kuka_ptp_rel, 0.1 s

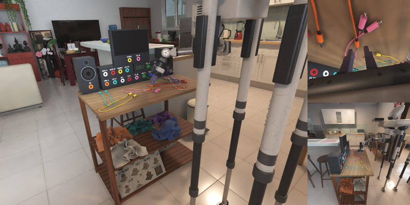R joints 73 82 -98 121 93 -60 -28, 675 21 862, 16 48 -86, -95 30 0, 26. Torso joints 653. Base. Camera -313 671 1209, 77 -51 -39, -57 -82 -5

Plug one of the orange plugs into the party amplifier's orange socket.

PTP_REL {A1 0.29, A2 -0.28, A3 -0.69, A4 0.98, A5 -2.51, A6 1.07, A7 3.57}
